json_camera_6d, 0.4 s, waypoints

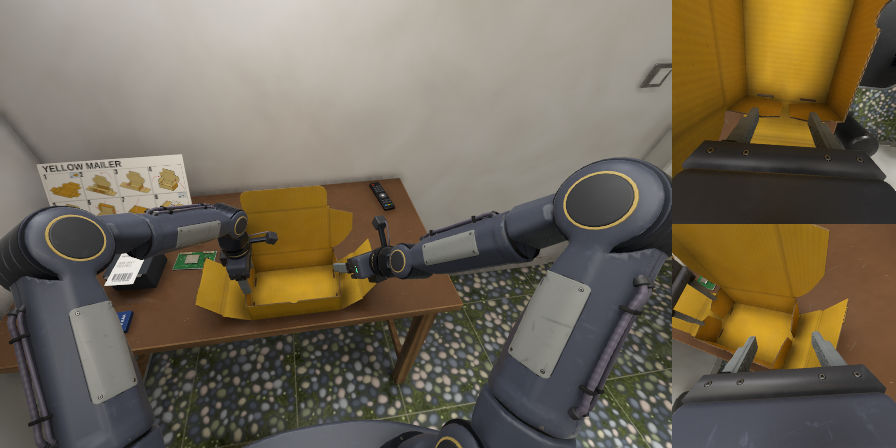R 41 99 763, -48 12 87, 84 -22 49, 79. L -243 147 817, -1 69 72, 14 72 -68, 71. Base. Camera 766, 0 -71 -71
{"right": {"position": [0.041, 0.099, 0.763], "rotation": [-0.251, -0.968, 0.000, 0.843, -0.219, 0.492], "gripper": 0.079}, "left": {"position": [-0.243, 0.147, 0.817], "rotation": [0.990, -0.096, 0.102, 0.140, 0.717, -0.682], "gripper": 0.071}, "base": [0.000, 0.000, 0.000]}

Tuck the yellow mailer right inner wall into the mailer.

{"right": {"position": [0.141, 0.082, 0.783], "rotation": [-0.076, -0.996, 0.054, 0.990, -0.069, 0.123], "gripper": 0.080}, "left": {"position": [-0.244, 0.155, 0.824], "rotation": [0.990, -0.100, 0.098, 0.140, 0.708, -0.692], "gripper": 0.072}, "base": [0.000, 0.000, 0.000]}
